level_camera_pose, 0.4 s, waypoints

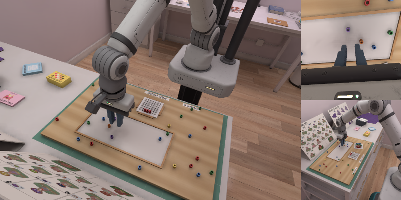R -75 469 382, 1 100 1, -93 0 37, 18. Camera 528, 6 69 72, 100 -8 0
R481617345501600501407500537018

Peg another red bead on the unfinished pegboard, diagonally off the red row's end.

R464620329500600501407500537018
